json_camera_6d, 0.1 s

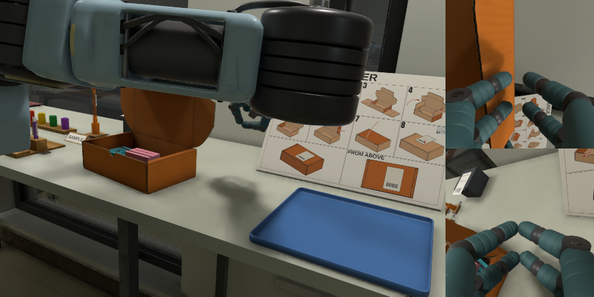R 54 -72 810, -29 31 91, 82 57 7, 0, tips 19 -9 130, 19 6 129, -19 7 130, -19 -7 129. L -170 -178 856, 54 16 82, 26 -97 2, 10, tips 19 11 132, 19 -16 133, -19 -16 133, -19 11 131. Base. Camera 1174, 5 -96 -27
{"right": {"position": [0.054, -0.072, 0.810], "rotation": [0.500, -0.760, 0.416, 0.817, 0.573, 0.066], "gripper": 0.000, "thumb": [0.019, -0.009, 0.130], "index": [0.019, 0.006, 0.129], "middle": [-0.019, 0.007, 0.130], "ring": [-0.019, -0.007, 0.129]}, "left": {"position": [-0.170, -0.178, 0.856], "rotation": [-0.798, -0.204, 0.567, 0.258, -0.966, 0.017], "gripper": 0.010, "thumb": [0.019, 0.011, 0.132], "index": [0.019, -0.016, 0.133], "middle": [-0.019, -0.016, 0.133], "ring": [-0.019, 0.011, 0.131]}, "base": [0.000, 0.000, 0.000]}

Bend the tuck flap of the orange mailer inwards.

{"right": {"position": [0.052, -0.072, 0.808], "rotation": [0.499, -0.760, 0.415, 0.817, 0.573, 0.067], "gripper": 0.000, "thumb": [0.019, -0.010, 0.130], "index": [0.019, 0.007, 0.130], "middle": [-0.019, 0.007, 0.130], "ring": [-0.019, -0.008, 0.129]}, "left": {"position": [-0.172, -0.158, 0.860], "rotation": [-0.798, -0.203, 0.567, 0.173, -0.979, -0.108], "gripper": 0.015, "thumb": [0.019, 0.010, 0.131], "index": [0.019, -0.020, 0.134], "middle": [-0.019, -0.021, 0.134], "ring": [-0.019, 0.010, 0.131]}, "base": [0.000, 0.000, 0.000]}
